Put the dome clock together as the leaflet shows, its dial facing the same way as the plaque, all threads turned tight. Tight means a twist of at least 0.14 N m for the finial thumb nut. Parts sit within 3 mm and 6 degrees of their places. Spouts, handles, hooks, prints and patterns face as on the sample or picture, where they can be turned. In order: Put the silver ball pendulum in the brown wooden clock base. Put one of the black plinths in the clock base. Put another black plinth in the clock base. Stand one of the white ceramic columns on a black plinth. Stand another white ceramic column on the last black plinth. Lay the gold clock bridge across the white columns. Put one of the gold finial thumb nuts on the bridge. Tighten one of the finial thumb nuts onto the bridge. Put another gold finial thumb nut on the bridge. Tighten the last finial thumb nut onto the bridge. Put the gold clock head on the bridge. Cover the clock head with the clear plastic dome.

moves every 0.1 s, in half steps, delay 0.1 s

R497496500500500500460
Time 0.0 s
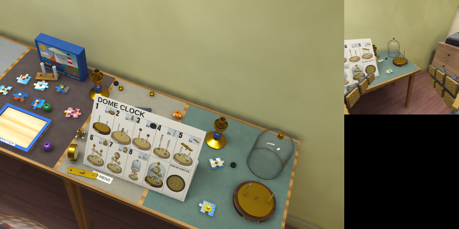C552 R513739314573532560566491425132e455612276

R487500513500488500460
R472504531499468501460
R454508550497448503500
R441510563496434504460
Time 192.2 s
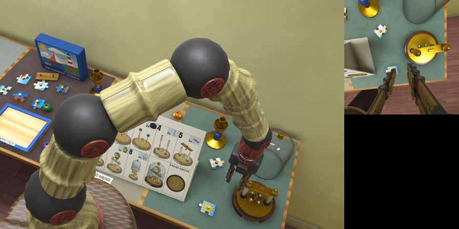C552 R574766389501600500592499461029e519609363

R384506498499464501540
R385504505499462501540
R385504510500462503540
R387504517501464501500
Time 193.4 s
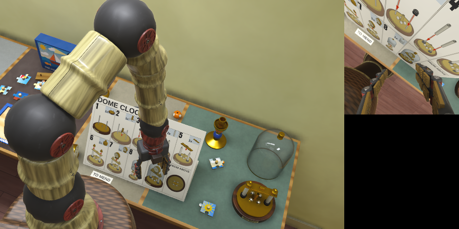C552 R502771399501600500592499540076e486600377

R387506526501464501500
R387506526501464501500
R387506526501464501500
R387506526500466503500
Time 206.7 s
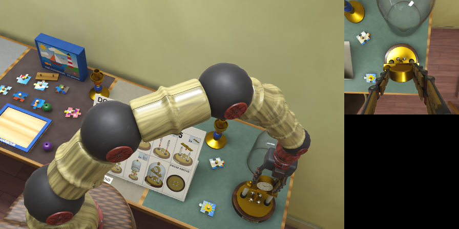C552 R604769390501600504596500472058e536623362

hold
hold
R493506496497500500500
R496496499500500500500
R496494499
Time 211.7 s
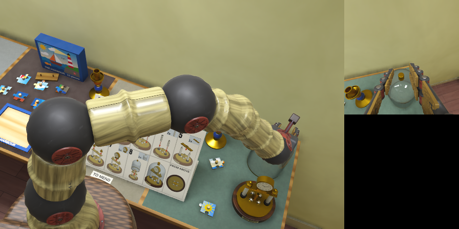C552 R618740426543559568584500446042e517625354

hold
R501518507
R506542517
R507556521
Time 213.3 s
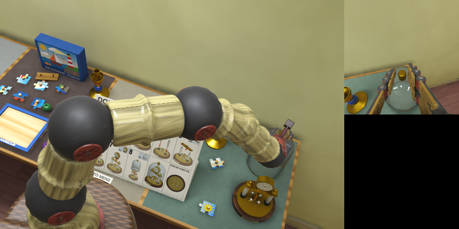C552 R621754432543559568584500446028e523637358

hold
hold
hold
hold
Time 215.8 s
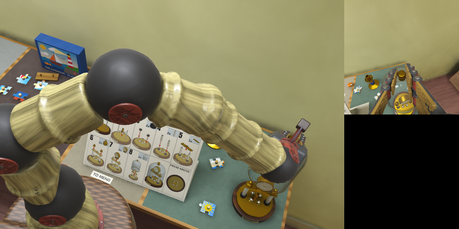C552 R603702391546559566582500443021e490595336

hold
hold
hold
hold
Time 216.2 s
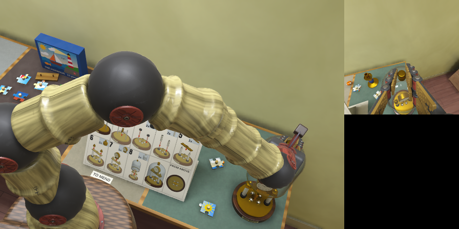C552 R603705390546559566582500443021e491595335

hold
R496500496
R496510496501500501500
R496528496
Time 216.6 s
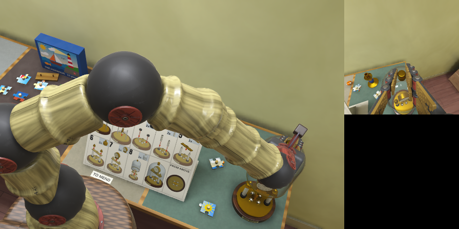C552 R603705389546559566582500443021e490596335

R497548497
R497572497
R499588499
R497600497
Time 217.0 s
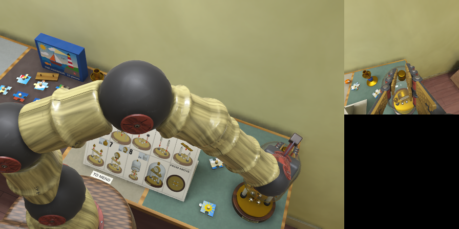C552 R603716389546559566582500443021e496601336

R497602497
R496590496
R496572496
R496550496
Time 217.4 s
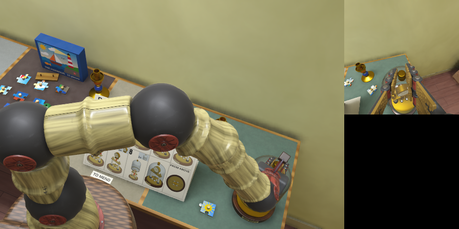C552 R603737389546559567582501443021e505614336

R497532497
R497520497
R497514497
R496510499
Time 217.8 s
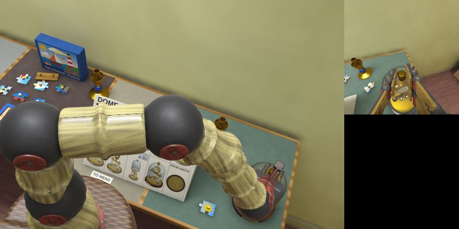C552 R603747389546559566582501443021e509620337

R496506499
R497502497
hold
hold
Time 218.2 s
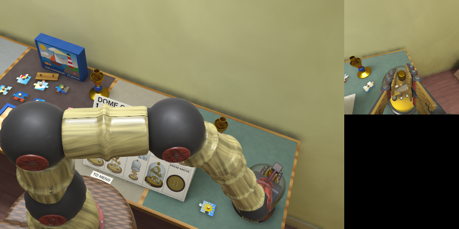C552 R603749389546559566582501443021e510622337

R499496499
R499498499500500500517
hold
Re492508500
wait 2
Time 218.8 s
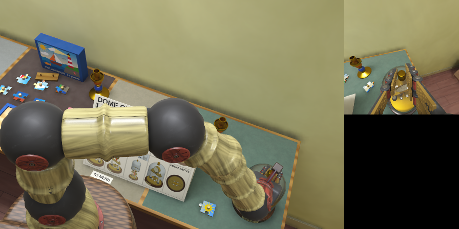C552 R603749389546559566582501443024e510622337

R496496499
hold
hold
hold
hold
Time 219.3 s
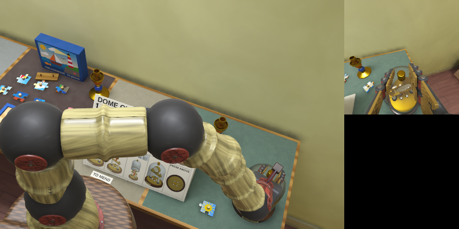C552 R603749389546559566582501443038e510622337

R490470487
R480444475
R463434449
R447446428
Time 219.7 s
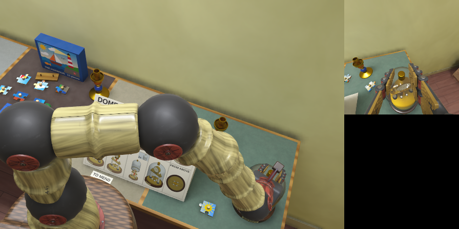C552 R600742386546559566582500443038e506618336

R445456420
R446468424
R456480439e467480476
R470488459e477488483
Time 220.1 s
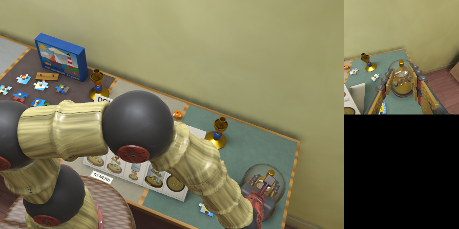C552 R589734370546559566582500442038e496609329

R484492479e490494493
Re497498497
hold
hold
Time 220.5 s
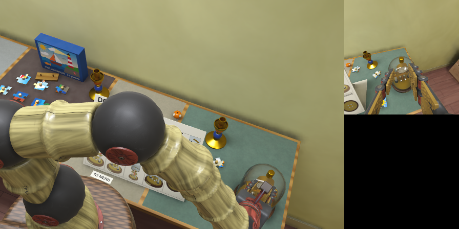C552 R587733366546559566582501443038e493607327

hold
hold
hold
hold
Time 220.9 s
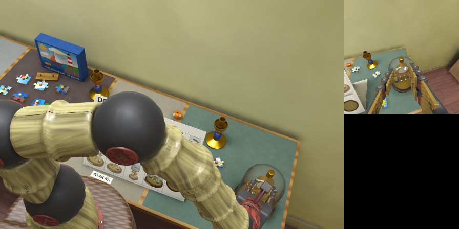C552 R587733366546559566582501443038e493607327

hold
hold
hold
hold
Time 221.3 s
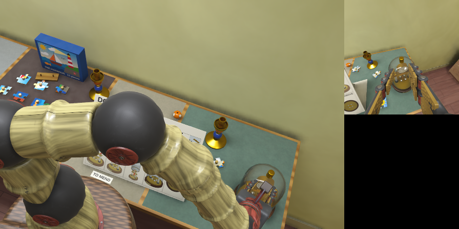C552 R587733366546559566582501443038e493607327

done
